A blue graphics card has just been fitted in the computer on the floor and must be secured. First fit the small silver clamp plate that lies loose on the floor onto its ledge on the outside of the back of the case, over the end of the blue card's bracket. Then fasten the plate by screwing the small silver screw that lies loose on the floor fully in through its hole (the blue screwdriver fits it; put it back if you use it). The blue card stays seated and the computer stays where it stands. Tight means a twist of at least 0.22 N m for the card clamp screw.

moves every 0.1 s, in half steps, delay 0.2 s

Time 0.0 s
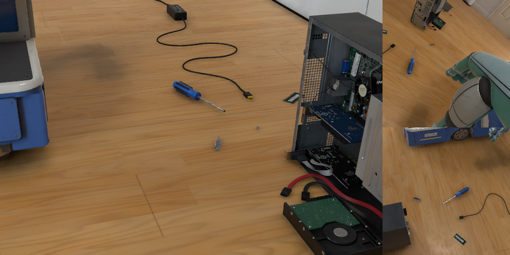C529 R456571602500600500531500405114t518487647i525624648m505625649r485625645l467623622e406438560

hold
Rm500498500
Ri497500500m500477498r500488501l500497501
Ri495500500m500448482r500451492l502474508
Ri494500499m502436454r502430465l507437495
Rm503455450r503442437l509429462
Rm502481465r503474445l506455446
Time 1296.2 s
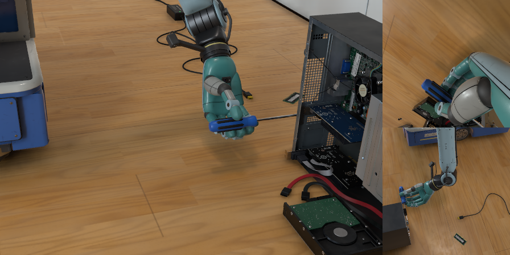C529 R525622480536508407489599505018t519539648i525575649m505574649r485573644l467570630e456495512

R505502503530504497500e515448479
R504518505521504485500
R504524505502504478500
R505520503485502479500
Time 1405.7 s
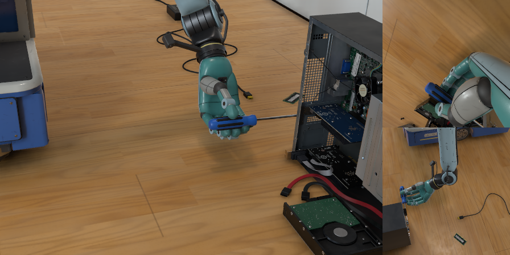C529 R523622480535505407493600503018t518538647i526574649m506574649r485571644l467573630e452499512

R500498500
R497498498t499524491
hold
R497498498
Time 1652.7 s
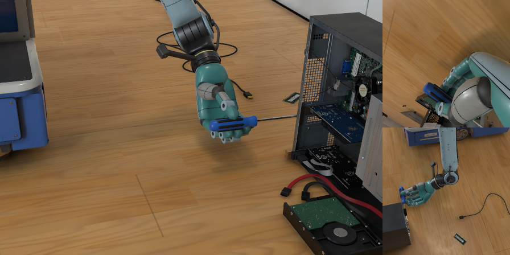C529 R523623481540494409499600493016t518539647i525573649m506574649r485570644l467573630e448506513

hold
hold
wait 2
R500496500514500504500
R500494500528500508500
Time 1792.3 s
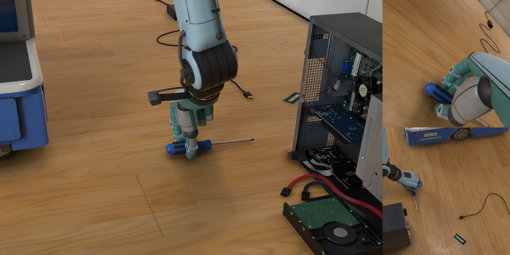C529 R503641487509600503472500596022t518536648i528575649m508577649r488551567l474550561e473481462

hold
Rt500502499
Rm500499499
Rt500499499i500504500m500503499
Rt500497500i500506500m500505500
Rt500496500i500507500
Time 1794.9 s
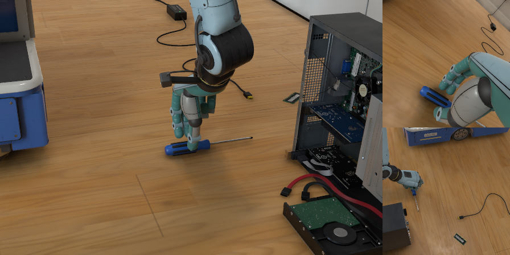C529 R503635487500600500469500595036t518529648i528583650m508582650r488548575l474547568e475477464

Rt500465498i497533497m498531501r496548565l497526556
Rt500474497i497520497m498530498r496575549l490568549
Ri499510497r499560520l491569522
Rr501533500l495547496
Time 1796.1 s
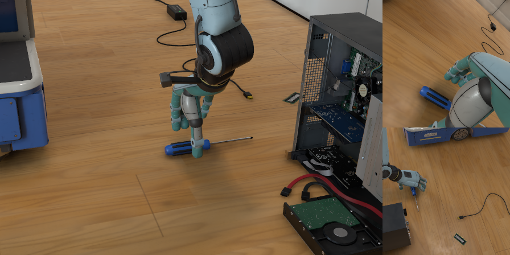C529 R503635487500600500469500595089t518503648i525609649m505612649r485610645l468607629e475477464

Rt500511500i500490500m500489500r500489500l500491500
Rt500510500i500489500m500489500r500489500l500491499
Rt500509500i500489500m500489500r500489500l500490500
Rt500509500i500489500m500489500r500489500l500495500
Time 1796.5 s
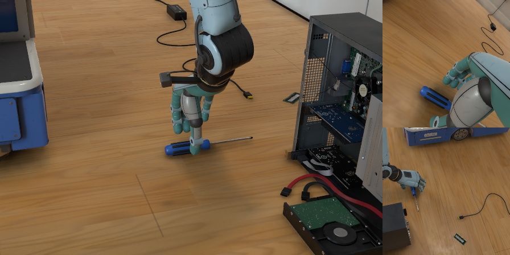C529 R503635487500600500469500595062t518517648i525595649m505598649r485596645l467596630e475477464

Rt500508500i500495500m500489500r500495500l500495500
Rt500502500i500496500m500495500r500495500l500496500
Rt500503500i500498500m500497500
Rt500504499i500496499
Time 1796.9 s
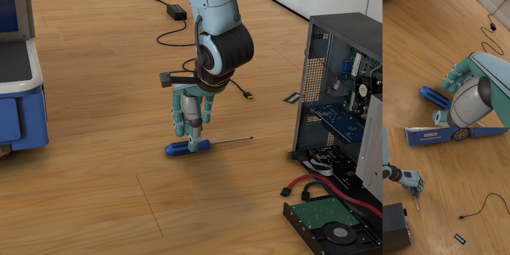C529 R503635487500600500469500595042t518526648i525586649m505585649r485587645l467589630e475477464

Rt500501500i500499500
Rt500502500i500499500
Rt500499500i500501500
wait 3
R498512503502504501500t500501500m500499500r500498500l500499500
R494524506502508501500t500504500i500496500m500496500r500497500l500496500
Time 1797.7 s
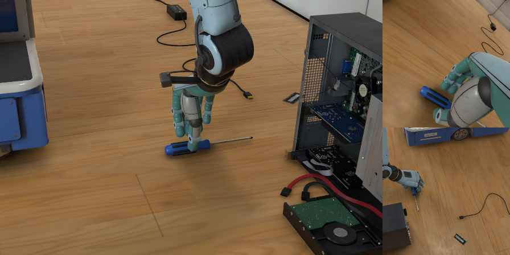C529 R503635487500600500469500595039t518527648i525584649m505584649r485584645l467587630e475477464

R493532507t500506500i500498500m500499500
R495530504500506500500t500500501i500500501m500499500l500499500
R498524503t500501500i500499500m500498500l500499500
R499516502t500507498i500496499m500497499
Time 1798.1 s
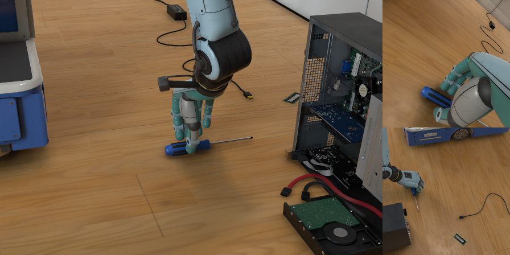C529 R502638488500600501472499596033t518532648i525581649m505582649r485581645l467584630e474481464

Rt500501500i500498500m500498500
hold
hold
hold
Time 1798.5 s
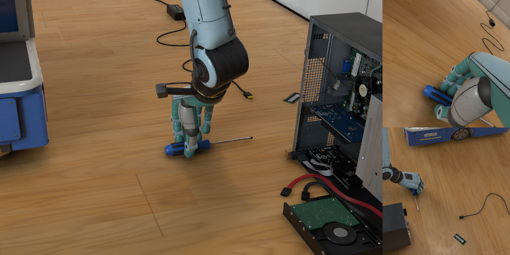C529 R502641488500600500473500596028t518534648i525580649m505580649r485581645l467583630e473483464

hold
Rt500503500i500496500m500497500r500496500l500497500
Rt501506499i500496499m500499500
Rt500502500i500498500r500499500l500499500
Rt500502500i500498500m500499500r500499500l500499500
Rt500506498i500496499m500498499r500494500l500494500
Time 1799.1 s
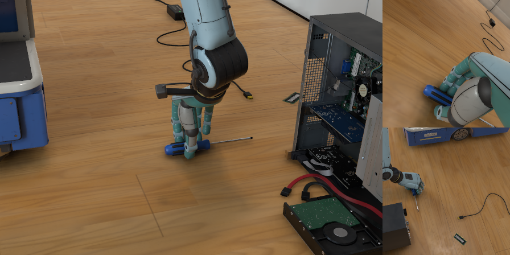C529 R502641488500600500473500596025t518535648i525577649m505579649r485578645l467581630e473483464

Rt501511497i500493498m500497499
Rt501508498i500495499
hold
hold
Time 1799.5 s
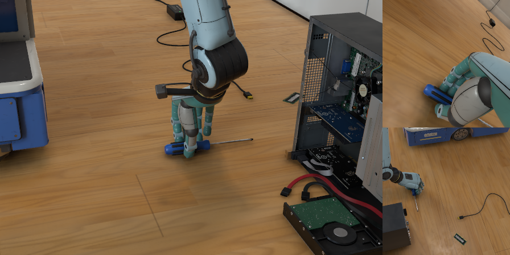C529 R502641488500600500473500596023t518536647i525576649m505577649r485573645l467575630e473483464

Rt500511497i499493498m500497499r500498499
Rt500514496i499492497
Rm500496499
Ri500492498l500499500
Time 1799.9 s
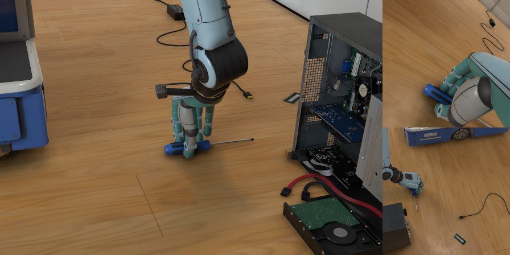C529 R502641488500600500473500596022t518536648i525576649m505577648r485572645l467575630e473483464

Rt500514496i500491498
Rt500515496
hold
Rt500513496i499492498
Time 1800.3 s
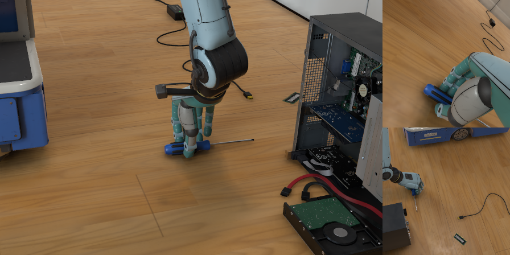C529 R502641488500600500473500596022t518537648i525576649m505576649r485572645l467574630e473483464

Rt500512497m500497499
Rt501517495i500490497m500496499
Rt501519494i500488496m500495498r500498499
Rt501520493i500487496m500494498l501499500
hold
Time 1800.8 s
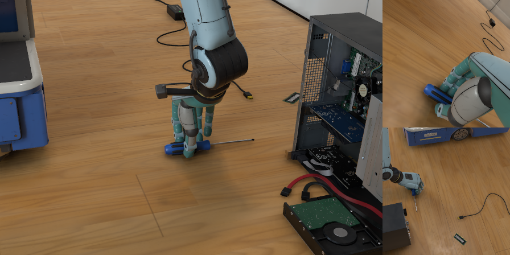C529 R502641488500600500473500596021t518537648i525576649m505576649r485572645l467574630e473483464

hold
Rt500520494
hold
hold
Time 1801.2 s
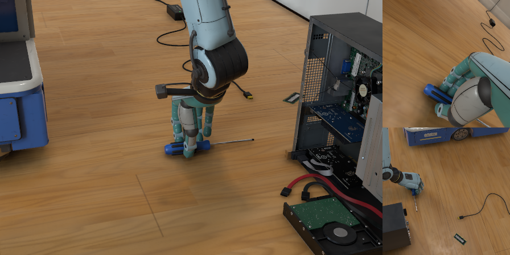C529 R502641488500600500473500596021t518537647i525575649m505576648r485572644l468573630e473483464

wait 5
R500496500
R500494500
R500488500
R500484500
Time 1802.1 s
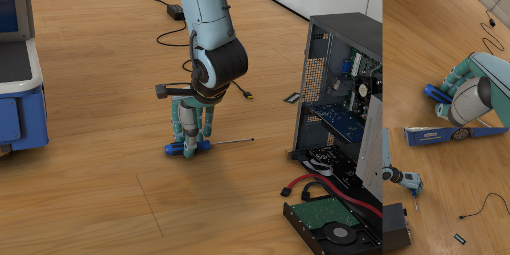C529 R502640488500600500473500596021t518537648i525575649m505576649r485572644l468573630e473483464

R500474500
R501468498
R501472498
hold
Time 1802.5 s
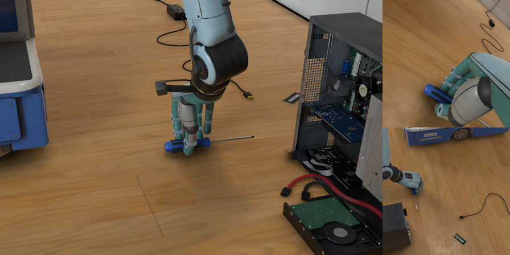C529 R502638488500600500472500596021t518537648i525575649m505576649r485572644l468573630e474479464

hold
hold
hold
R513480494485498498500
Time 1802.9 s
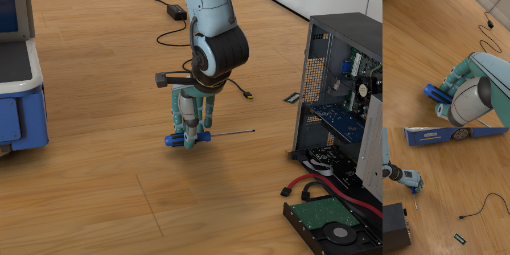C529 R502635488500600500473500596021t518537648i525575649m505576649r485572644l468573630e475477464

R526462488471496494500
R536448484457494490500
R534450486452494487500
R528460489450496486500
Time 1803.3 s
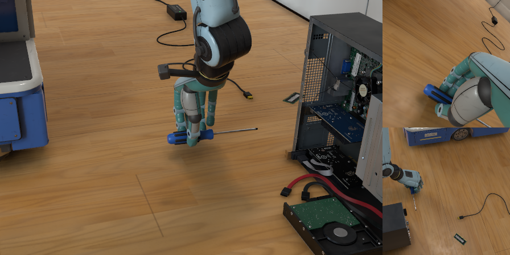C529 R505631486503599489471511595021t518537648i525575649m505576649r485572644l468573630e478470467

R520472494450496486500
R515480495450498486500
R513484498450498486500
R513486498455500486500
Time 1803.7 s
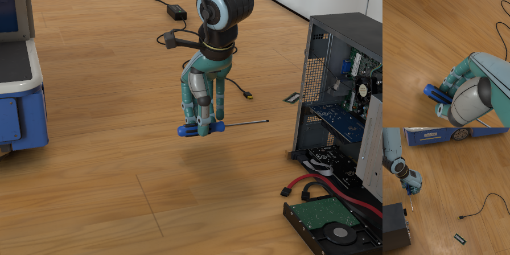C529 R508626483510593464471537588021t518537648i525575649m505576649r485572644l468573630e480459478

R513488501461500488500
R511492502467500489500
R510492504470500488500
R510494504470498488500
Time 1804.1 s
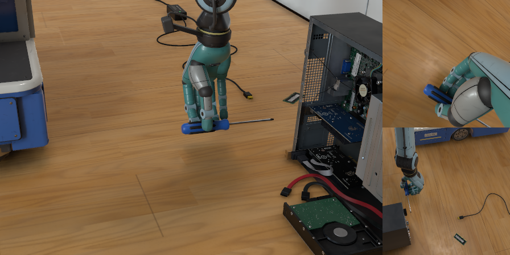C529 R510624482515582445474557578021t518537648i525575649m505576649r485572644l468573630e481456488

R509494501469498490500
R512494500467498489500
R513494498461500488500e459532555
R517496499456500484500
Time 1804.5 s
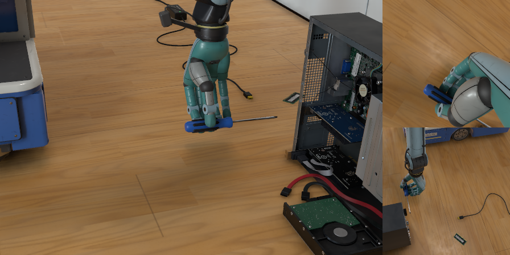C529 R512623481520572433477570568021t518537648i525575649m505576649r485572644l468573630e480457495

R516500501449500483500
R518502502448500482500
R520504503448498482500
R520506503448498482500
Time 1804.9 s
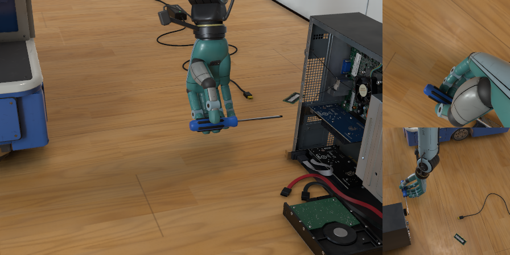C529 R514622480524552418483585549021t518537648i525575649m505576649r485572644l468573630e473464504

R520508503449498483500
R514508504454498483500
R510504504
R503502502481498493500
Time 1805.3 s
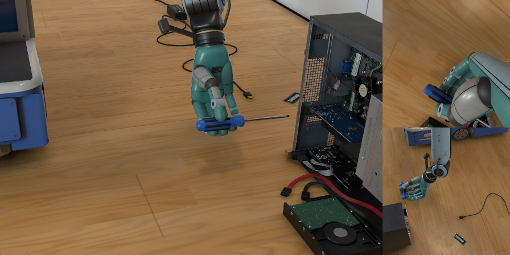C529 R517622480527527408490596526021t518537648i525575649m505576649r485572644l468573630e466478512

hold
hold
hold
hold
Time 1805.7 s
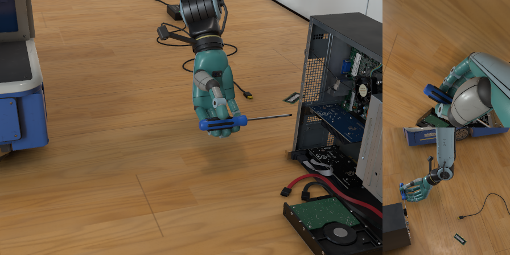C529 R518622480529519406493598518021t518537648i525575649m505576649r485572644l468573630e464483513

R506498501
R514498504499502502500
R521500504
R522502502
R518500502
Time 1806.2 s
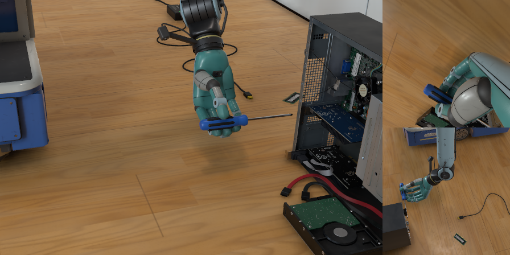C529 R519622480528519406493598517021t518537648i525575649m505576649r485572644l468573630e463484513

hold
hold
hold
hold
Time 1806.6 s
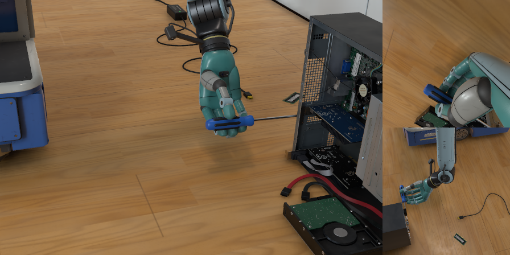C529 R521622480528518406493598517021t518537648i525575649m505576649r485572644l468573630e463486513

hold
R504500500
R506502501t499520493i499487496r500499500
hold
hold
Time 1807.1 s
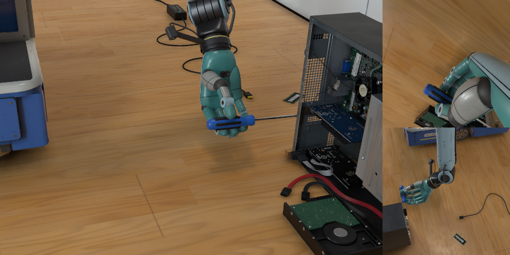C529 R522622481528518406493598517021t518537648i525575649m505576649r485573644l468573630e463486513

hold
R500500500
hold
hold
R500498500
R500496500
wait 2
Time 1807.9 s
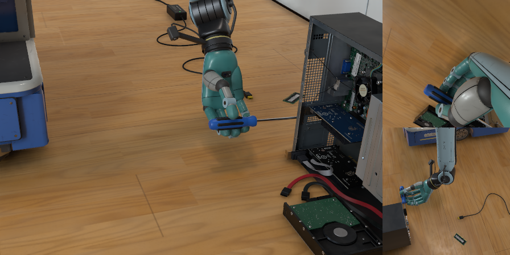C529 R523622481528518406493598517021t517537647i525575649m505576649r485573645l468573630e463487513

hold
R500498500t501520494r501497499
R500496500
hold
hold
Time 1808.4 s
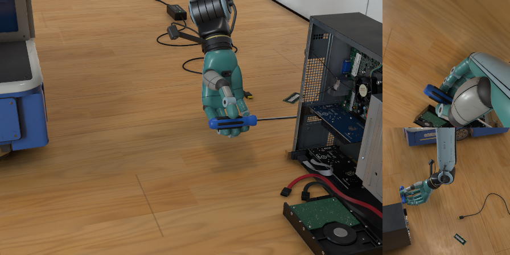C529 R523622481528518406493598517021t517537647i525575649m505576649r485573645l468573630e463486513

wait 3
R502498501
R504498500
R508498502
hold
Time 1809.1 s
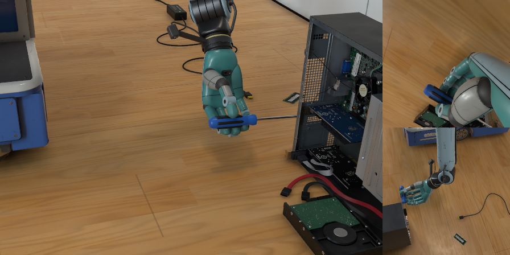C529 R523621481528518406493598517021t517537648i525575649m505576649r486573645l468573630e464486513

hold
R506498501
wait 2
R505494508500504500500
R503490514502508501500
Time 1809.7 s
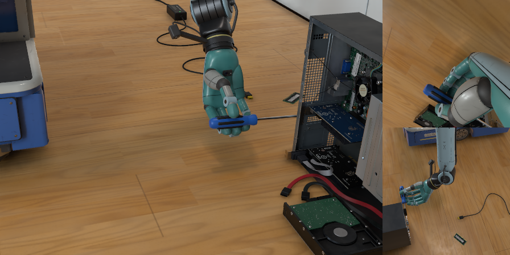C529 R523622481528518406492598517021t518537648i525575649m505576649r486573645l468573630e464486513

R503488514513508506500
R504488509525506509500
R506488501536504510500
R507488497540502511500
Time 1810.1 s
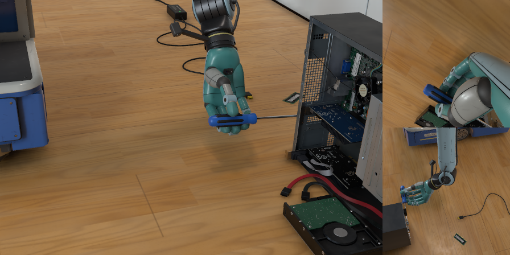C529 R523621482524521405491598520021t518537648i525575649m505576649r486573645l468573630e465484513

R508488486532494508500
R508490479517486506500
R507496481497486498500
R506502490478490494500
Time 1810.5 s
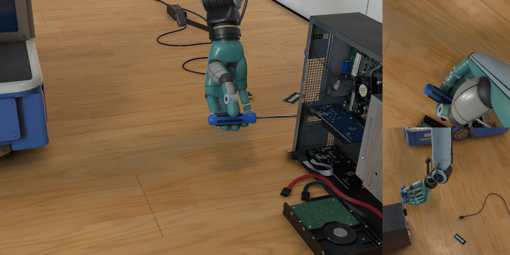C529 R523620482523539411485592537021t518537648i525575649m505576649r486572645l468573630e470473508

R504506498465494488500
R502508504462496486500
R502510508470502484500
R502510513484506483500
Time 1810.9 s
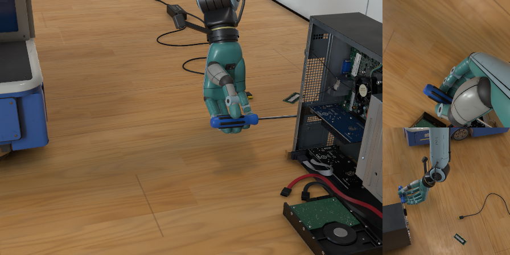C529 R523620480529530409486595527021t518537648i525575649m505576649r486572645l468573630e467479510

R503508511
Rt501520494r500499500
hold
hold
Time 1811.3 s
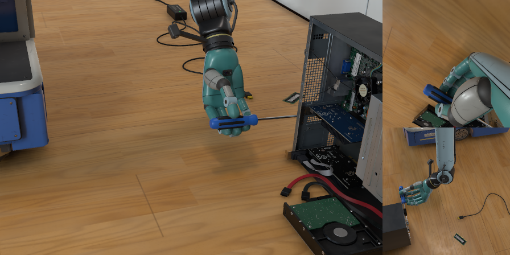C529 R523622481528519406493598518021t518537648i525575649m505576649r486573645l468573630e464486513

hold
R504490500498498503500
R506484499499496509500
R506482499509496512500
R506484499524498515500
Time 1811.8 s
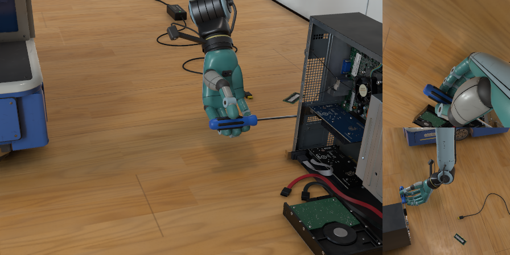C529 R523622481528519406493598518021t518537648i525575649m505576649r486573645l468573630e464485513

R507486497535502515500
R507488497540504511500
R504504500534506498500
R503518507523508486500
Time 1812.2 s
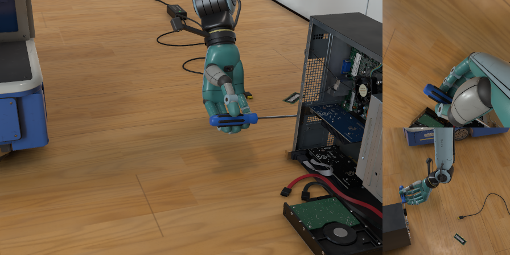C529 R523620481528531409485595528021t518537648i525575649m505576649r486573645l468573630e469476509

R501524510501506479500
R502520508482504480500
R502514508467502482500
R504508505462502486500
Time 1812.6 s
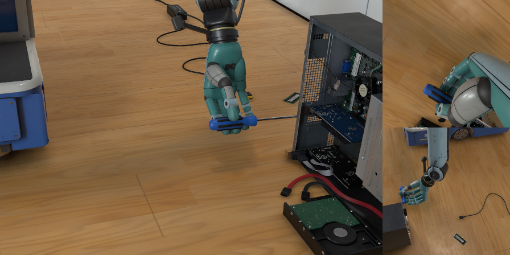C529 R523623481526539412491592538021t518537648i525575649m505576649r486573645l468573630e468476508

R503498502468500494500
R504488500480496502500
R506486499490496505500
R504490500
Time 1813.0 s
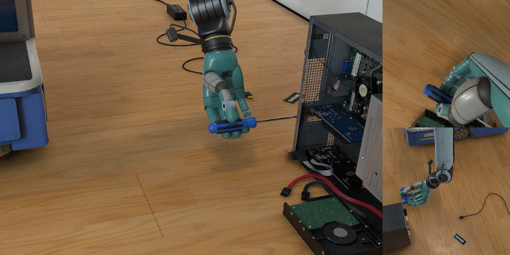C529 R523623481527521406497598521021t518537648i525575649m505576649r486573645l468573630e463486512

hold
hold
hold
R505494508497504501500
